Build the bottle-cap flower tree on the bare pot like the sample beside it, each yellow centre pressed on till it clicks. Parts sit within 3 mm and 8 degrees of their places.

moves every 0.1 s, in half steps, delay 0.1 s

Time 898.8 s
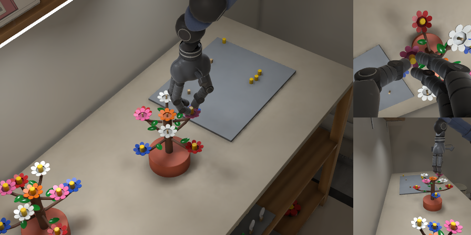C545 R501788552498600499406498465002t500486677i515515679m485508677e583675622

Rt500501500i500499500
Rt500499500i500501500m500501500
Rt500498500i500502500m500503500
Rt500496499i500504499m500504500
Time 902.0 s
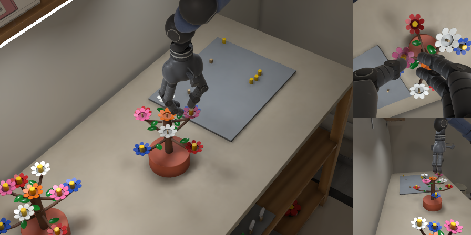C545 R497784548501600501407501465017t500479678i515519678m485519678e580672614

R536484554500492500500e538492548
R547500573500484500500e548498564
R554512581500476500500e553502570
R553518579500470500500e554506568
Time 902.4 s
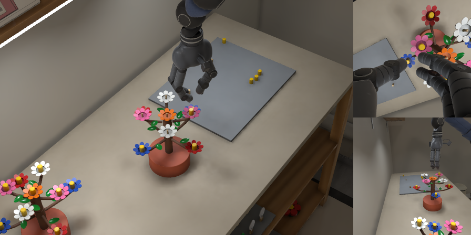C545 R504781560500600500409501458017t500480677i515519678m485519678e590669625

R553526579500466500500e556510567
R553530579500464500500e555514565
R553532579500464500500e554516563
R552536577500464500500e555518560
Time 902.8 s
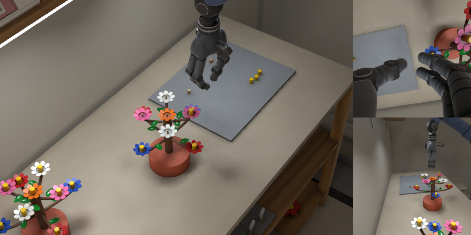C545 R516787578500600500422500437017t500480677i515519678m485519678e603671639

R551538576500464500500e554522559
R549540576500466500500e553524557
R551544576500466500500e554526554
R550544574500464500500e553530552
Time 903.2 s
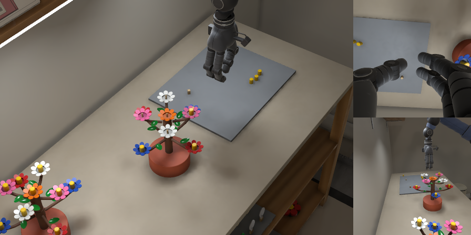C545 R527796596499600499442499418017t500480677i515519678m485519678e616675653

R549546572500464500500e551552562
R547548571501466502500e551566567
R547552571501466502500
R547552571500464500500
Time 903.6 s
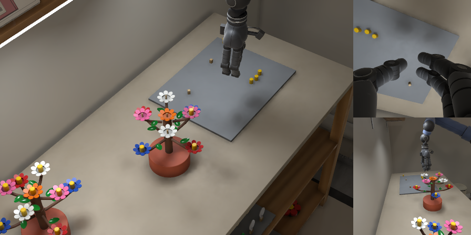C545 R538807613499600498466498406017t500480677i515519678m485519678e628685666

R545554567500468500500e548560546
R543558564502476499500e548574550
R537560555502484499500e538564539
R530556545e530544526
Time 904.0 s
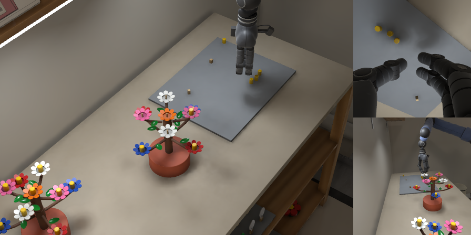C545 R548820628500600498489498401017t500479677i515519678m485519678e640698676

R520542528e519530517
R510526513501500502500e509520509
R506512504e504512505
hold
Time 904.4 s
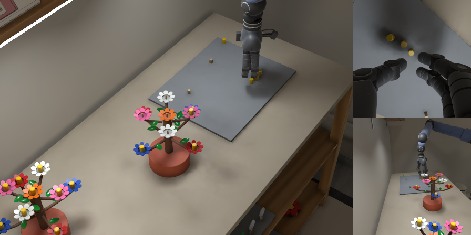C545 R553829635500600498493498400017t500479677i515519678m485519678e644704680

R501498497
hold
hold
R501506497e498516505
R501516497e498530510
